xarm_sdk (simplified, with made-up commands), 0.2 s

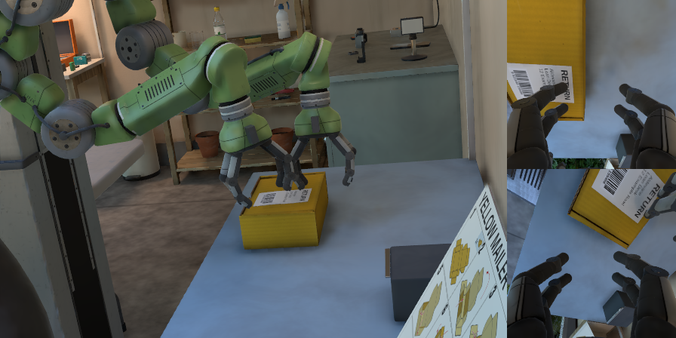R 435 -157 142, 17 2 -98, 82 55 15, 66, tips 18 -41 147, 18 41 147, -18 41 147, -18 -40 147. L 529 -15 107, 2 -15 -99, 100 4 2, 76, tips 18 49 147, 18 -43 146, -18 -45 146, -18 46 147. Base. Camera 744 -1393 594, -24 92 -30, 97 21 -13
right.set_servo_cartesian([435.0, -156.9, 142.0, 171.1, 4.7, 123.0])
right.set_gripper_position(445)
right.move_thumb(18.2, -41.1, 146.7)
right.move_index(18.4, 40.8, 146.8)
right.move_middle(-18.4, 40.7, 146.5)
right.move_ring(-18.4, -40.4, 146.7)
left.set_servo_cartesian([528.9, -15.4, 106.9, 179.1, 8.6, 92.3])
left.set_gripper_position(511)
left.move_thumb(18.4, 48.5, 146.5)
left.move_index(18.4, -43.3, 146.1)
left.move_middle(-18.4, -45.2, 146.4)
left.move_ring(-18.4, 45.5, 146.5)
base.move(0.0, 0.0, 0.0)

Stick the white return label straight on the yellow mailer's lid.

right.set_servo_cartesian([431.5, -157.1, 143.0, 170.9, 4.9, 123.0])
right.set_gripper_position(448)
right.move_thumb(18.3, -41.4, 147.0)
right.move_index(18.4, 41.2, 146.9)
right.move_middle(-18.4, 41.4, 146.7)
right.move_ring(-18.4, -41.5, 146.3)
left.set_servo_cartesian([497.8, -14.2, 112.1, 179.2, 6.2, 91.9])
left.set_gripper_position(490)
left.move_thumb(18.4, 45.5, 146.5)
left.move_index(18.4, -39.8, 146.6)
left.move_middle(-18.4, -39.7, 146.4)
left.move_ring(-18.4, 40.0, 146.5)
base.move(-0.2, 0.0, 0.0)
